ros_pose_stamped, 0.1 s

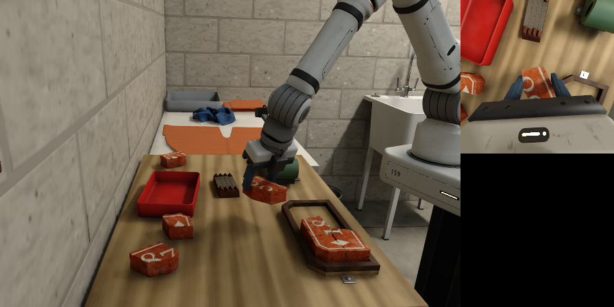R 584 -97 91, 1 -41 -91, -100 -1 0, 56. Base. Camera 1018 586 436, -44 -84 -32, -89 45 3
pose: {position: {x: 0.5837, y: -0.0969, z: 0.0907}, orientation: {x: 0.696, y: -0.686, z: 0.151, w: 0.147}}
gripper: {position: 0.0565}
base: {forward: 0.0000, left: 0.0000, turn_left: 0.000}

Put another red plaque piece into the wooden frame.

pose: {position: {x: 0.5396, y: -0.0490, z: 0.0955}, orientation: {x: 0.595, y: -0.776, z: 0.125, w: 0.169}}
gripper: {position: 0.0444}
